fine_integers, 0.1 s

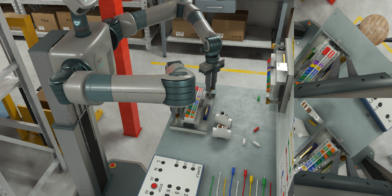R 432 26 75, 0 0 -100, -81 -59 0, 22. L 575 264 75, 0 0 -100, 70 72 0, 24. Base. Camera 624 -988 977, -25 76 -61, 97 24 -9
43248,2554,7454,-27949,14297,-1,2233,57514,26353,7536,-11809,-29105,4,2364,0,0,0

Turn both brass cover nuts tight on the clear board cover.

43153,2577,7471,-27961,14300,9,3933,57523,26357,7613,-11919,-29053,22,3964,-9,12,7
